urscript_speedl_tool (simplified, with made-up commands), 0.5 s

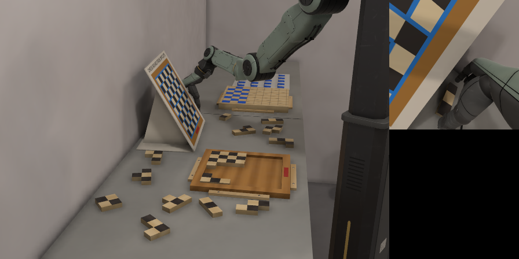R -44 623 1979, 0 100 0, -98 0 18, 67, tips 20 -2 149, 20 115 150, 8 52 90, -13 48 79. Base. Camera 660, 0 34 94, 100 0 0

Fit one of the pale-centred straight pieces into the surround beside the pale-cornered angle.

speedl(in_tool([-0.001, 0.002, 0.027, 0.00, 0.00, 0.00]), a=5)
rq_move(119)
set_thumb([0.000, 0.003, 0.000])
set_index([0.000, -0.003, 0.000])
set_middle([0.002, 0.000, -0.001])
set_ring([0.001, 0.000, 0.002])
set_base([0.000, 0.000, 0.000])
